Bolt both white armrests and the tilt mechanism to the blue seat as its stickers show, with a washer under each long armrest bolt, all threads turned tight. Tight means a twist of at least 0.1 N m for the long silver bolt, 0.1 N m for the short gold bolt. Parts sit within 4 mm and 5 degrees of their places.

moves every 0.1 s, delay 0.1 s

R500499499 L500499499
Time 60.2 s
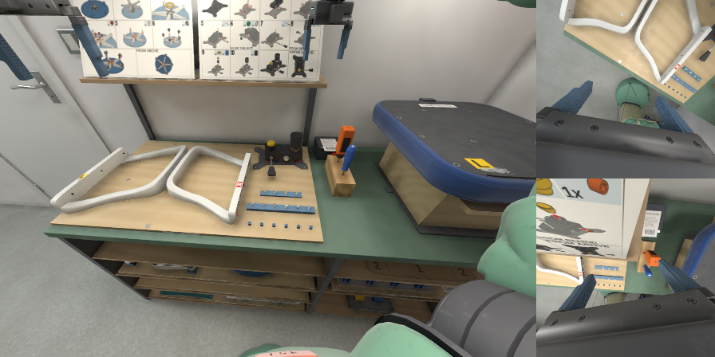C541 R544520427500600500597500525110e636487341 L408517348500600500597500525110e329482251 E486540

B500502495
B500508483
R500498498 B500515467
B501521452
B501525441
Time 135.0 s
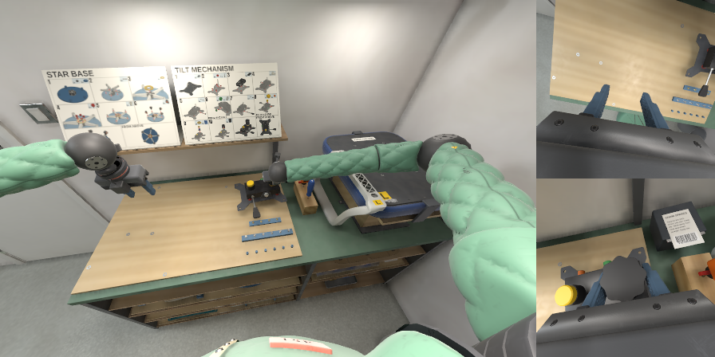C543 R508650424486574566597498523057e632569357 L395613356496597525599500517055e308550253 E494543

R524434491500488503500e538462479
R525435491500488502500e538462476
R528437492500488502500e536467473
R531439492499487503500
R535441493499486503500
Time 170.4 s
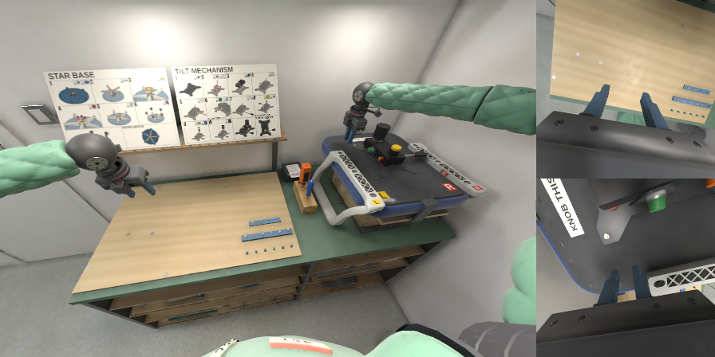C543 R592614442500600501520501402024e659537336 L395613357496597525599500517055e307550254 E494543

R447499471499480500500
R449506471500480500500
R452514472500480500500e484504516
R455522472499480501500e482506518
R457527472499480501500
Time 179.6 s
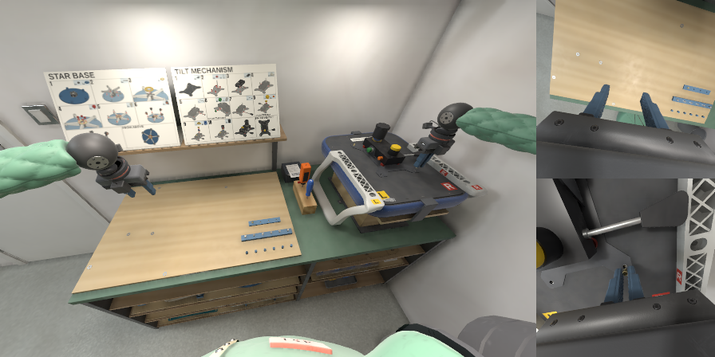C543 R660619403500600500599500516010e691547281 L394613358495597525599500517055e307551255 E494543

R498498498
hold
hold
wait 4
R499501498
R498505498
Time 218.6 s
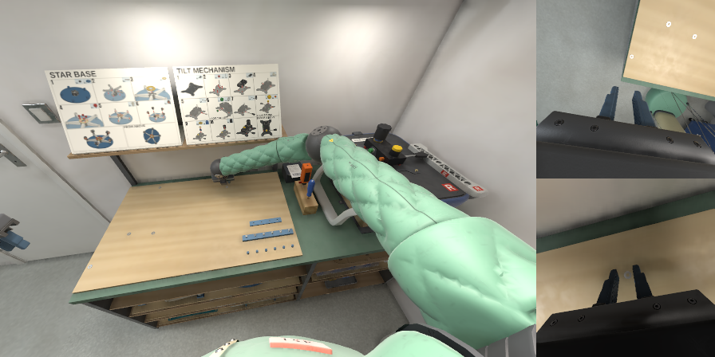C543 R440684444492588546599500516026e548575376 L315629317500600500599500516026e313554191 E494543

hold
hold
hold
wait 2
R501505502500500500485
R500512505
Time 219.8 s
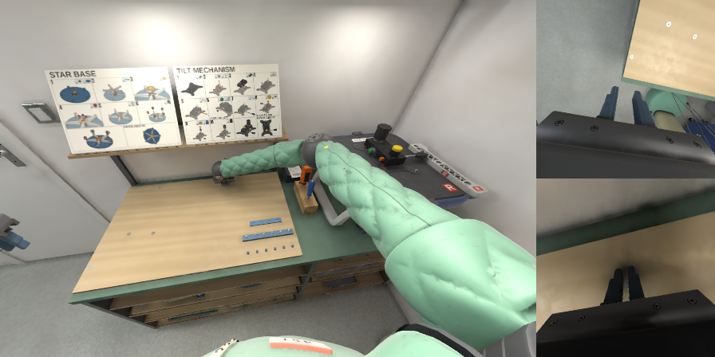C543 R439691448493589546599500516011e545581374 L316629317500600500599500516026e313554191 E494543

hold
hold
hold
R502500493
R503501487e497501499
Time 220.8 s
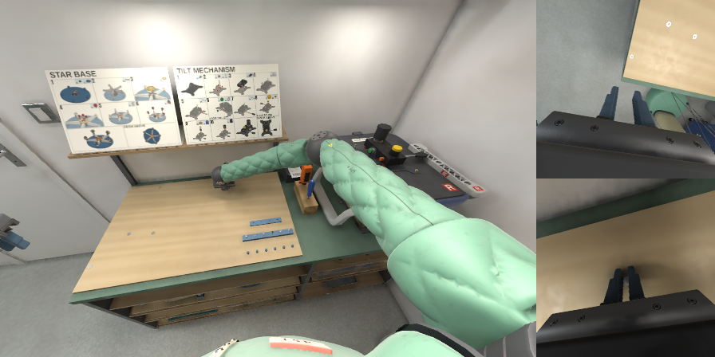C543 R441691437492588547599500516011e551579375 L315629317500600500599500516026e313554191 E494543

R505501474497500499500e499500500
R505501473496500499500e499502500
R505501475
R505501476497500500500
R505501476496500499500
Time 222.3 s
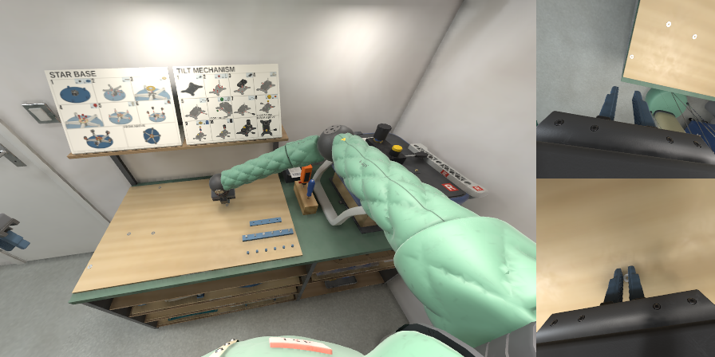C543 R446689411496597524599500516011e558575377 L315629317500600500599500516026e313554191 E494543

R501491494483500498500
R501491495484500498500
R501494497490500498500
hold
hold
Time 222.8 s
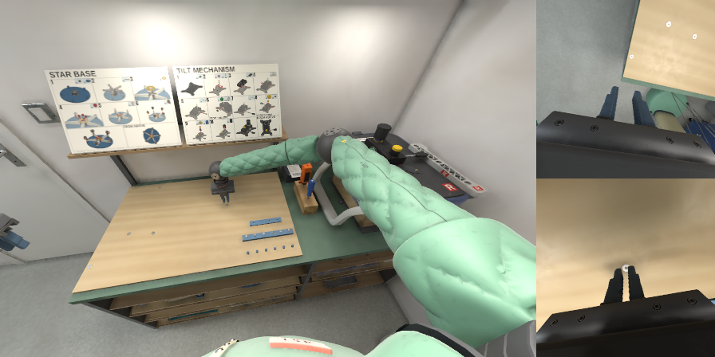C543 R446685409500600500599500517011e557577376 L315629317500600500599500516026e313554191 E494543

hold
R502498499500500500515
hold
hold
hold
hold
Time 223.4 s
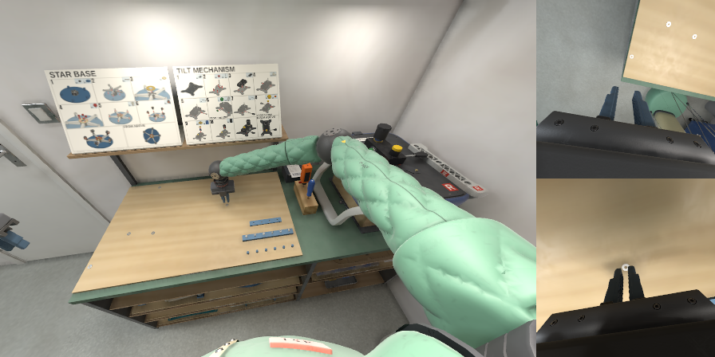C543 R446685409500600500599500517012e557577376 L315629317500600500599500516026e313554191 E494543

hold
hold
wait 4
R501506499e490507498
R501514499e488510497
R501515499
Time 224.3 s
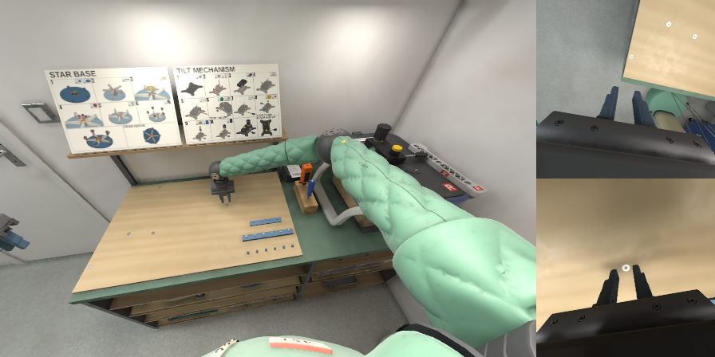C543 R446688408500600500599500517026e556579376 L315629317500600500599500516026e313554191 E494543

R501511500
R501508499
R502505499
R502504499
hold
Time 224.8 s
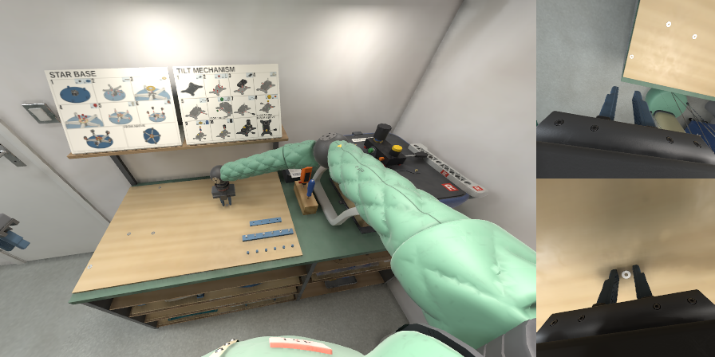C543 R446692409500600500599500517026e555581375 L315629317500600500599500516026e313554192 E494543

R502505499
hold
hold
R502505499500500500474
hold
hold
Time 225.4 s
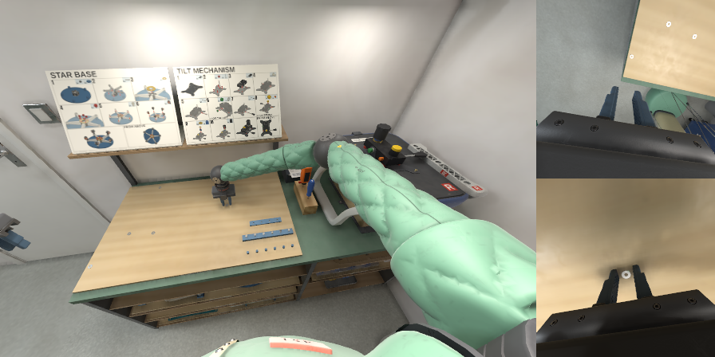C543 R446692409500600500599500517020e555581376 L315629318500600500599500516026e313554192 E494543

hold
hold
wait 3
R503494497
R507484494
R518479487
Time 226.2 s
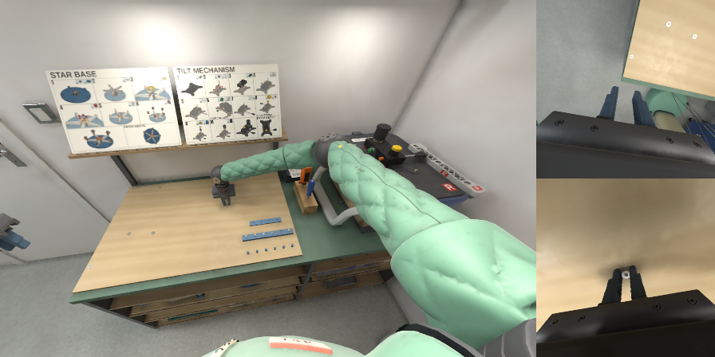C543 R446691408500600500599500517015e557580376 L315629317500600500599500516026e313554192 E494543

R529483478e526487503
R536488474e530488502
R537490473e531491500
R537493473e530493499
R537494473
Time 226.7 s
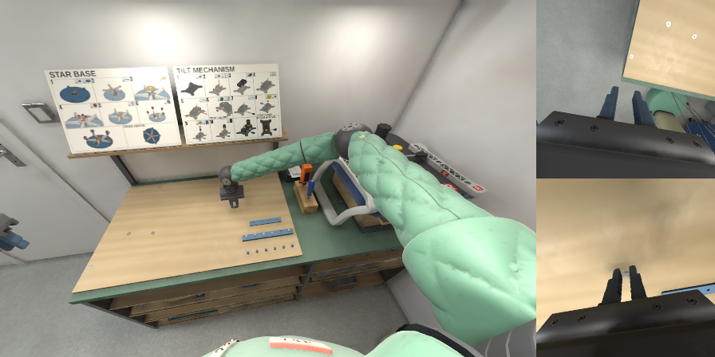C543 R462684397500600500599500517015e577572377 L315628317500600500599500516026e313554191 E494543

R537494473
R537494473
R537495473e529494495
R538495473
R538495472
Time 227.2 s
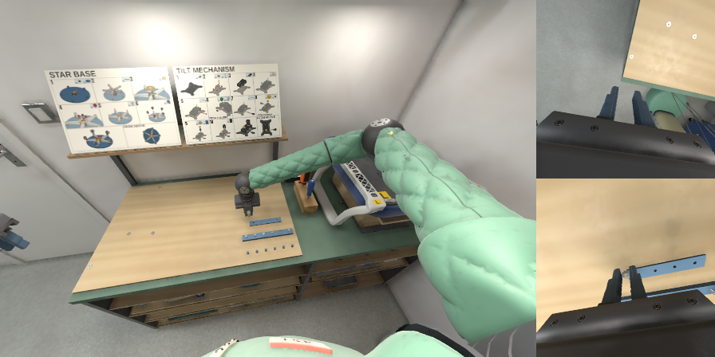C543 R482682382500600500599500517015e597567374 L315629317500600500599500516026e313554191 E494543

R538497472
R538497473e530495491
R537499474
R530504478
R523509482
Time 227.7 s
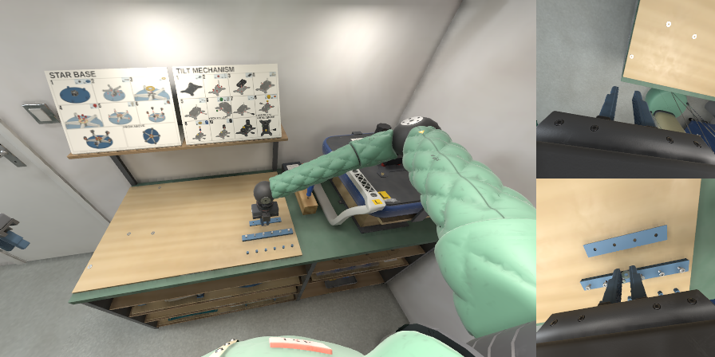C543 R502681368500600500599500517015e614566368 L315629317500600500599500516026e312554192 E494543

R513506490
hold
hold
hold
R501499499
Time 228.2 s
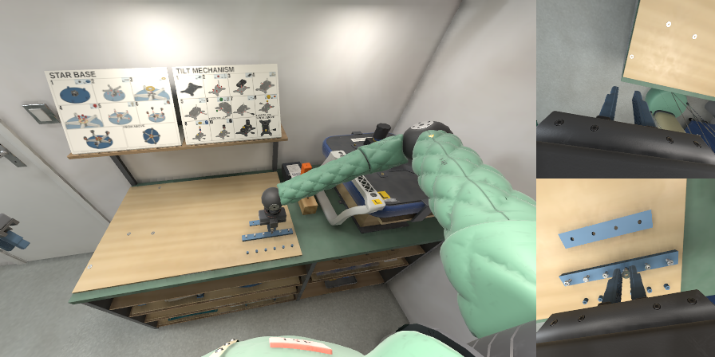C543 R506683365500600500599500517015e617567367 L315629317500600500599500516026e312554192 E494543

hold
hold
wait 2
R500500499
hold
R501499499
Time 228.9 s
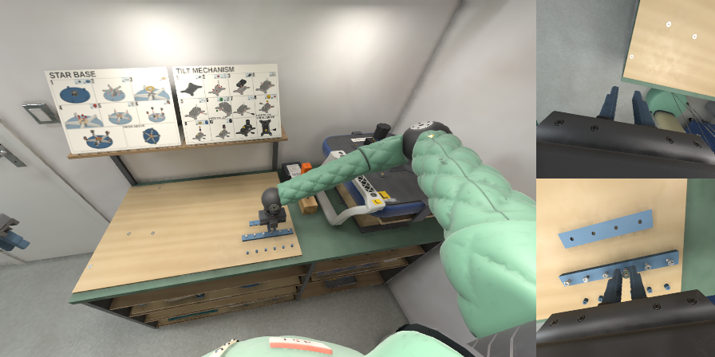C543 R506683365500600500599500517015e616567367 L315629317500600500599500516026e312554192 E494543

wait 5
R501502499500500500508
R501505499
R501506499
R501505499
R501503499
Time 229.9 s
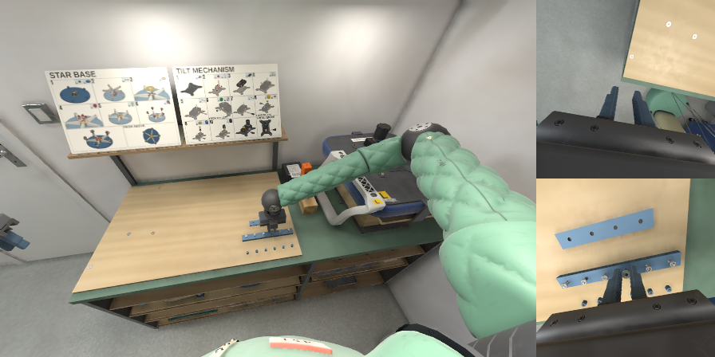C543 R506686365500600500599500517015e616569367 L315629317500600500599500516026e312554192 E494543

R501501499500500500508
hold
hold
R504486500501500500490e501490501
R509472501502500501500e509481498
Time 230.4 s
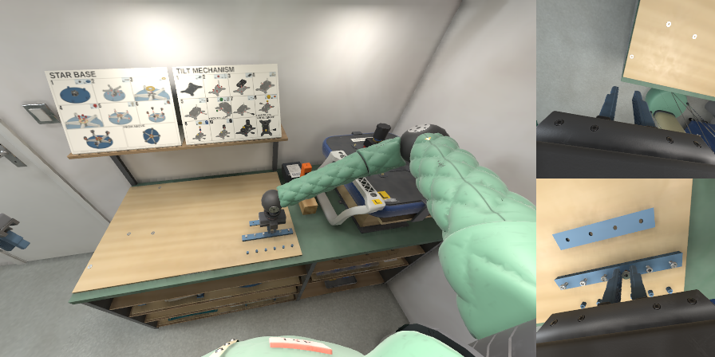C543 R506686365500600500599500517016e617568367 L315629317500600500599500516026e312554192 E494543

R520460505502500501500e523474492
R531455507503500500500e534470486
R539452509504500501500e539466480
R544452511504500501500
R546454512504500500500
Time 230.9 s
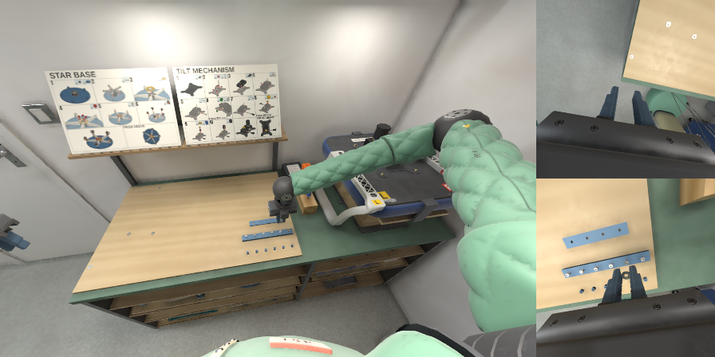C543 R521664369499600506599500517015e638551356 L315629317500600500599500516026e312554192 E494543

R545457512504500500500
R546457512504500500500e542477464
R548456513504500500500e542478460
R548458512504500500500e540481458
R549458513504500501500e538486455
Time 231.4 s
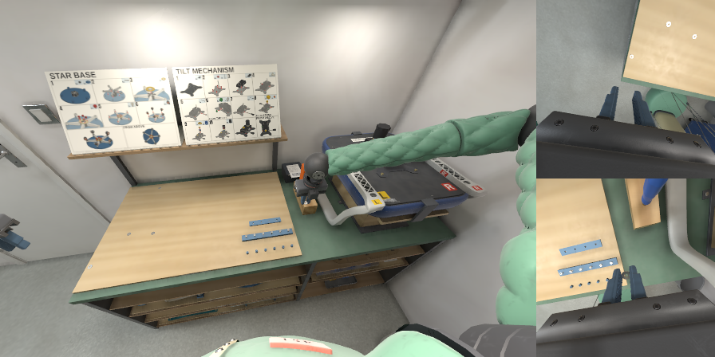C543 R545640376498599514599500517015e662538334 L314629317500600500599500516026e312554192 E494543

R549461512504501501500e536492454
R551461513504501500500e534497453
R552464513505500500500e529500454
R553467514505500500500e527504454
R556472515505500501500e525508453
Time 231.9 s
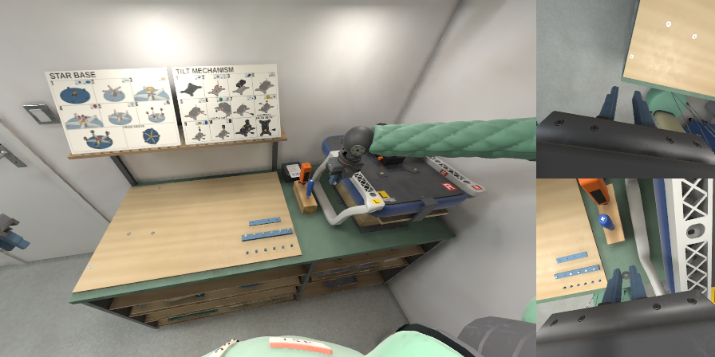C543 R572619384496598522599500517015e681538306 L314629318500600500599500516026e311554193 E494543

R559478515505500501500e522512454
R561485515505500500500e519515457
R563490516505500500500e517516458
R563495516505500501500e512516464
R562498516506500501500e510515466
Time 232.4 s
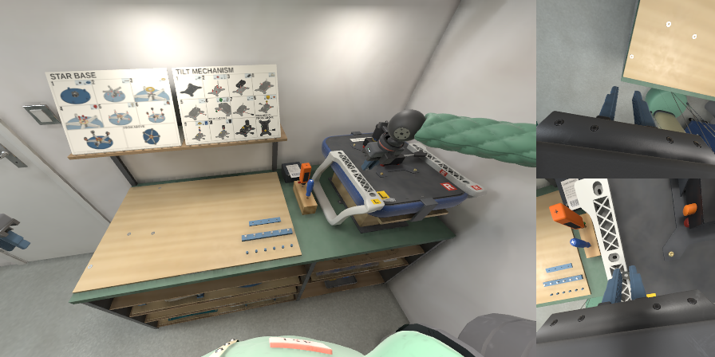C543 R604610393494595530599500517015e692546280 L314629318500600500599500516026e311554193 E494543

R562499515506501500500
R563500515506501500500
R564501515505500500500
R563502515505500501500
R563501516505500501500
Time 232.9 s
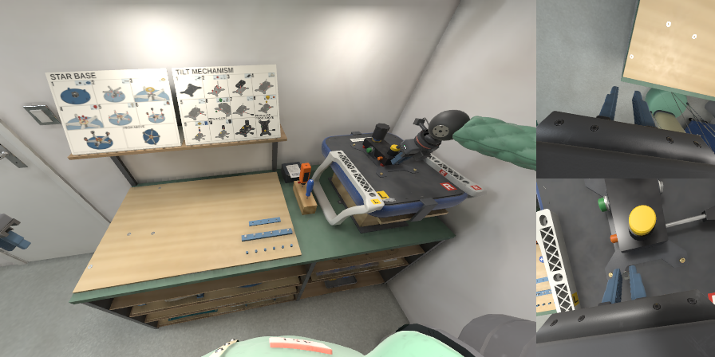C543 R638611402493592539599500517015e695553265 L313629318500600500599500516026e311554193 E494543

R561502515505500500500
R563501515505500500500
R562502515505501500500
R562502515505501500500e499503500
R556502514505500501500
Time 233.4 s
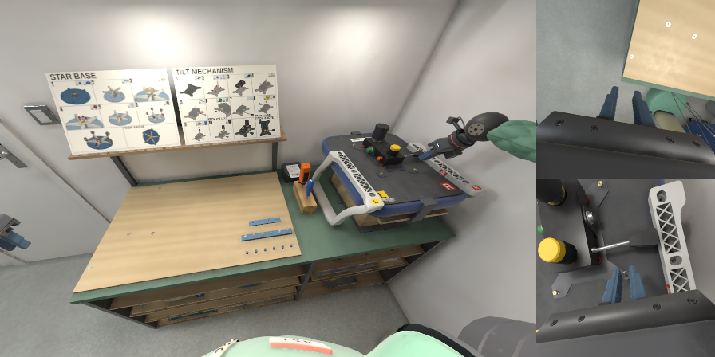C543 R672613411492588547599500517015e695555260 L313629318500600500599500516026e310554193 E494543

R544505510505500501500
R529507507
R514505503502501499500
hold
hold
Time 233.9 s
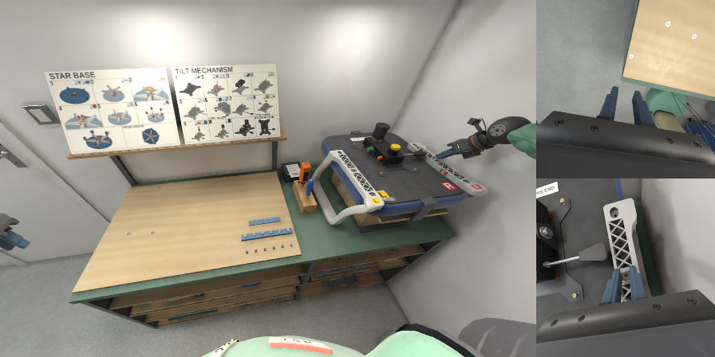C543 R689616416491585552599500516015e695555261 L313628318500600500599500516026e310554193 E494543

hold
hold
hold
hold
R498498498
hold
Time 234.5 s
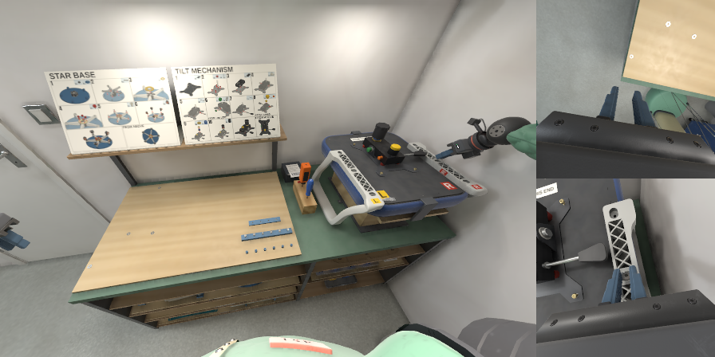C543 R689615415492585552599500516015e695555261 L313628318500600500599500516026e310554193 E494543

hold
hold
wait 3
R500502499e499492506 Le499493505
R500505500
R500506500
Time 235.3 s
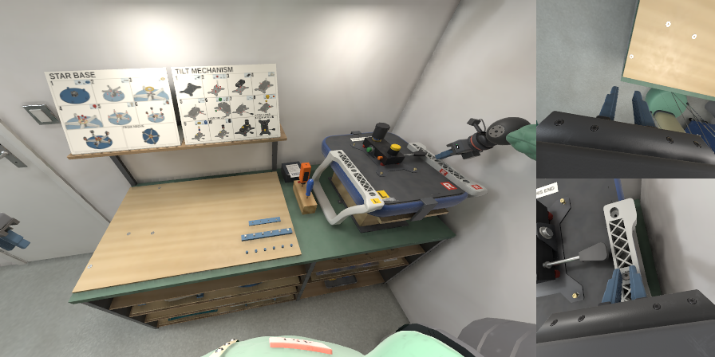C543 R688618415492585552599500516015e695554261 L313629318500600500599500516026e310554194 E494543

R500505499
hold
hold
hold
R499499498
R499499498500500500511 L501501500
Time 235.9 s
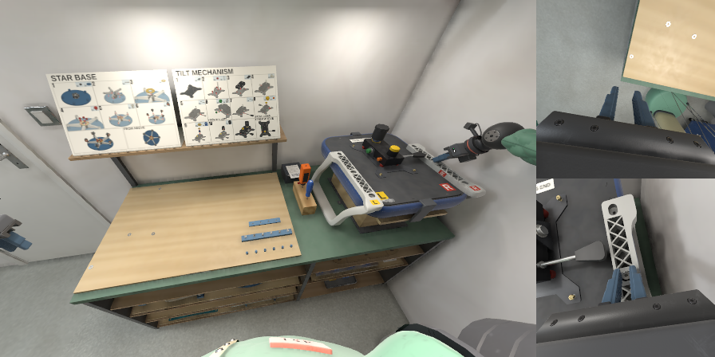C543 R688620415492585552599500516015e695555261 L313630318500600500599500516026e310554194 E494543

L508509508500499500500
R500498499 L517519516500497500500
L524527523500496500500
L529533528500496500500
L530535530500496500500
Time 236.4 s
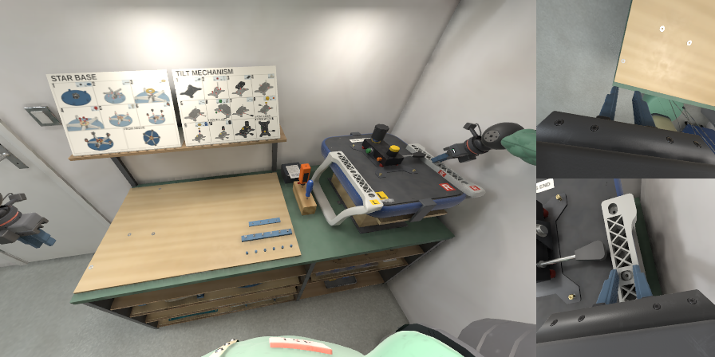C543 R688620416492585552599500516026e695555262 L323641328500600499598500521026e307554208 E494543

R499496498 L530534529501495500500
R496488496 L531534529501495500500
R490480493498500500500 L530534529501495500500
R474480487496500500500 L530535529500495500500
R459483482495500499500 L531535530500494500500
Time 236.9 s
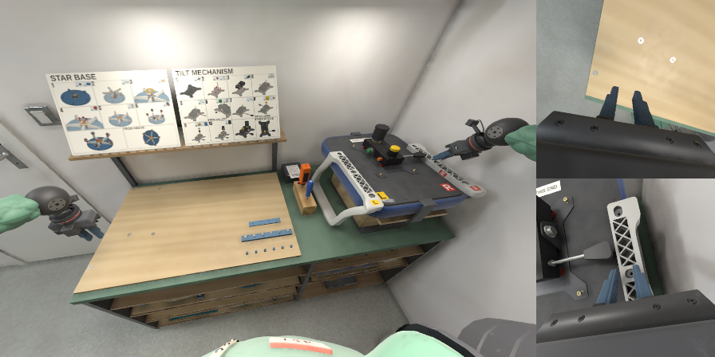C543 R683614412492586550599500516026e695555259 L340661344499600499595501530026e305557234 E494543

R449488480494499499500 L530535530501494500500e504509557
R445491479493499499500 L529534530501495500500
R442494478493500499500 L530534531501496500500
R442496478493500499500 L530534528500496499500
R442496478493500499500 L526529525500496499500
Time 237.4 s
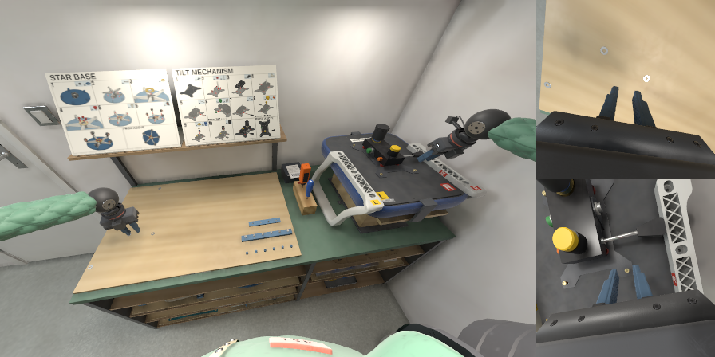C543 R655610401494592539599500516026e695554259 L356680361500600499592500539026e309563262 E494543

R441496477494500499500 L521523520501497500500
R444496478494500500500 L511512510
R443496478493499500500
R443496478493499499500
R443497478493500499500e492490535
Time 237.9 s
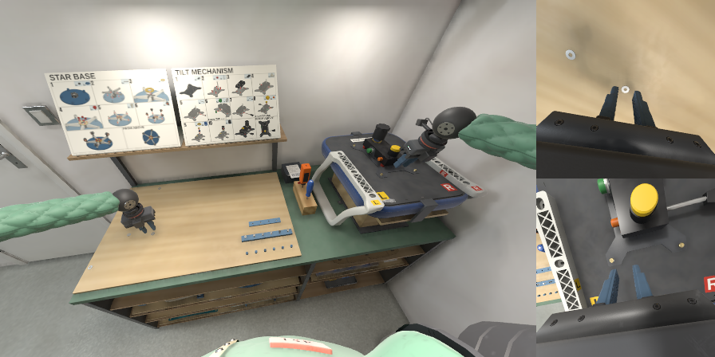C543 R624609390496596528599500517026e694552267 L362686366500600500591500541026e311566270 E494543

R443497479493500499500e492486538 Le502500507
R443497479493500500500
R442497479493500500500
R442497478493500499500 L500498499
R444496477494500499500e482485548
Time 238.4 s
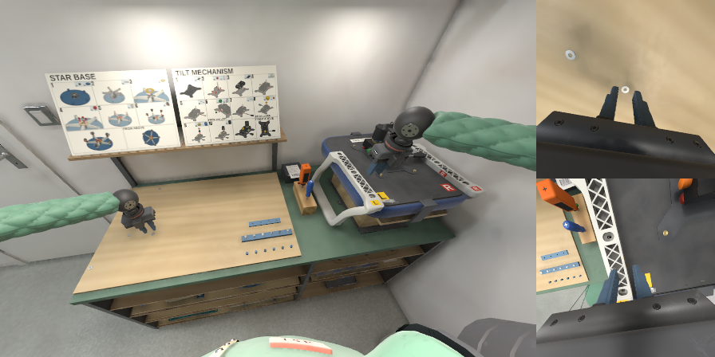C543 R593609378498599516599500516026e689546286 L362687366500600500591500541026e312566270 E494543

R443497477494500499500e480483550
R445497477494500500500e478483549
R444497477494499500500e473484552
R445497476494500500500e470483552
R448497475495500500500
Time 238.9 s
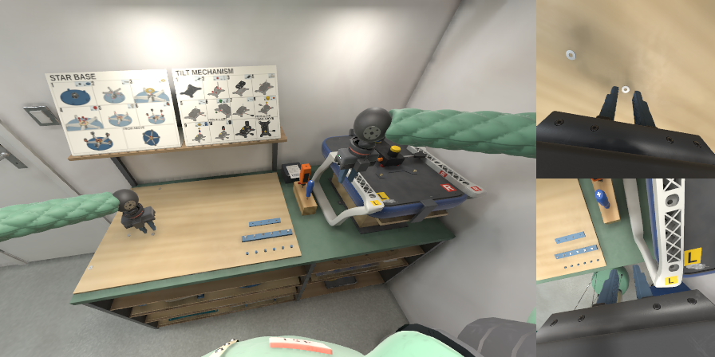C543 R563608366499600505599500516026e677537311 L363687366500600500591500541026e312566270 E494543

R453497477496500500500
R463498480497500500500
R480498488498500500500
R495498495
hold
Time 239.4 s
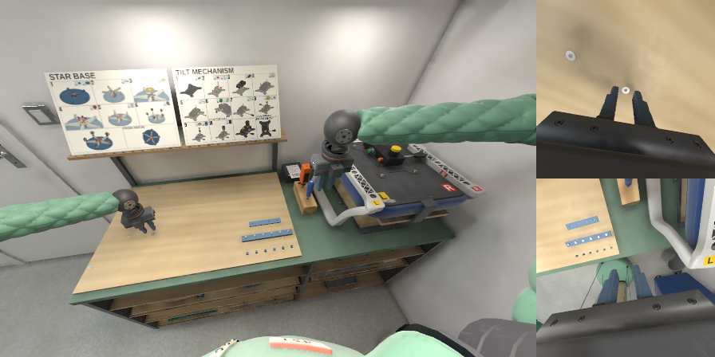C543 R547607358501600500599499516026e668533325 L363687366500600500591500541026e312566270 E494543

hold
hold
hold
R501500500
R502500501
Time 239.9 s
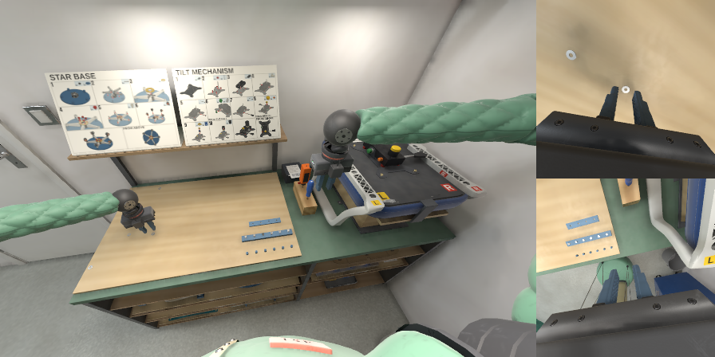C543 R547607358500600500599500516026e668533325 L363687366500600500591500541026e312566270 E494543

hold
hold
hold
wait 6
L502498499
hold
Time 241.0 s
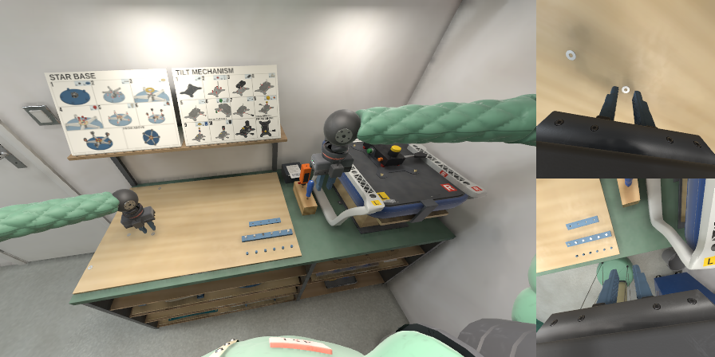C543 R547607359500600500599500516026e668533325 L363687366500600500591500541026e312566270 E494543

hold
hold
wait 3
L501505500
L501513500
L501514499
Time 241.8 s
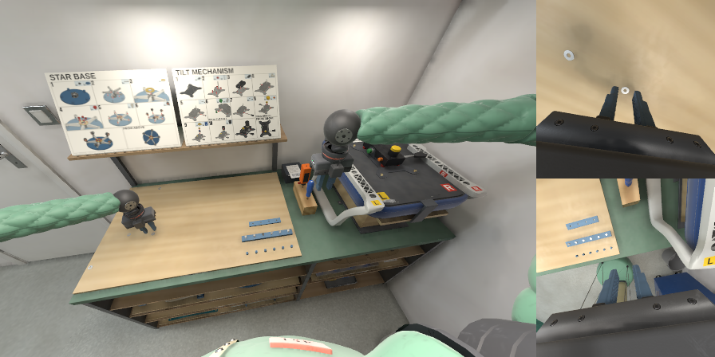C543 R547607359500600500599500516026e668533325 L363690366500600500591500541026e312567271 E494543

L500511498
L501507499
L501505499
L501503499
L501504499
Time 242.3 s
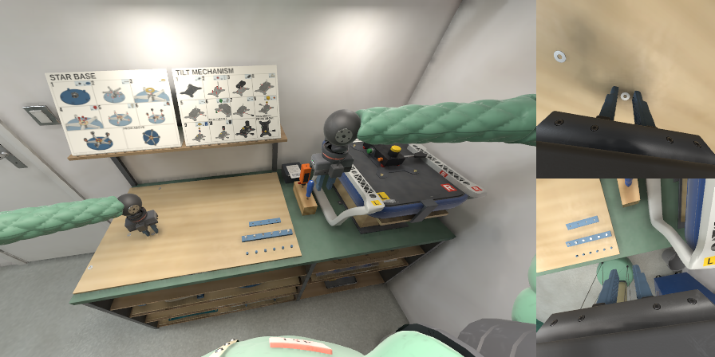C543 R547607359500600500599500516026e667534326 L363694366500600500591500541026e313569273 E494543

hold
L501505499
L501505499500500500500
hold
L501505499500500500474
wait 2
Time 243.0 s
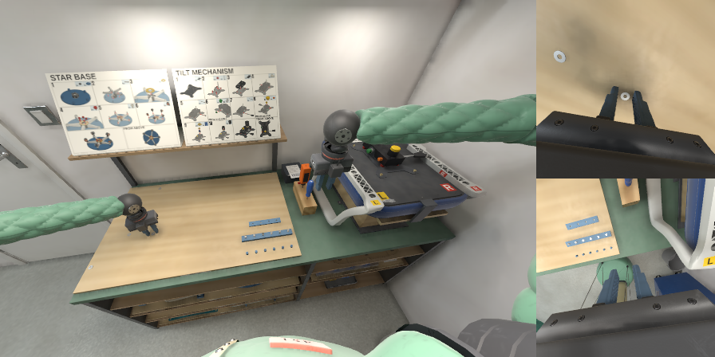C543 R547607359500600500599500516026e667534326 L363694367500600500591500541024e313569273 E494543

hold
hold
hold
L502494498
L505483499e501494505
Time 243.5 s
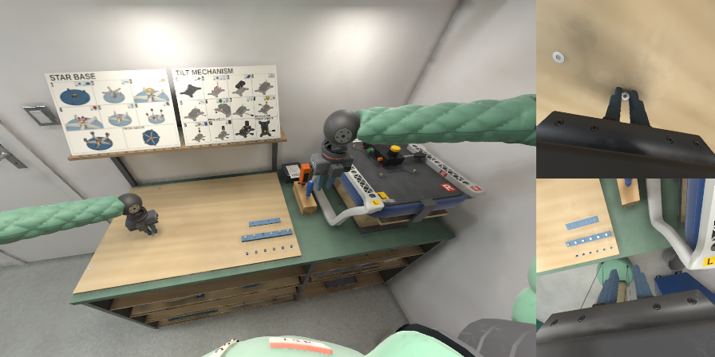C543 R547607359500600500599500516026e667534326 L363693366500600500591500541014e313569273 E494543

L518478504
L531480507
L540485509
L542490511
L543494511e515504535
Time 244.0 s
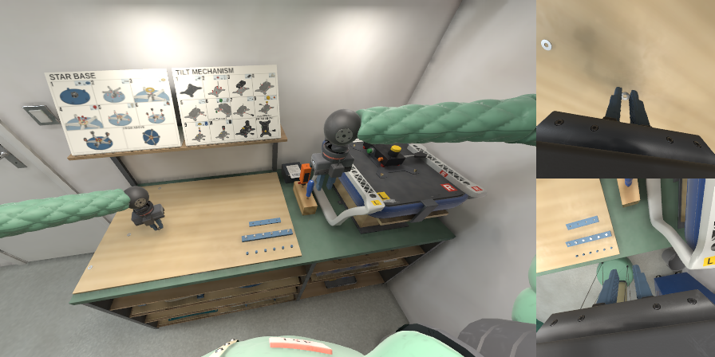C543 R547607359500600500599500516026e668533325 L377685370500600500591500542014e316568280 E494543

R500499499 L543495512
L542496511
L543498510
L544497511e521506537
L543498511
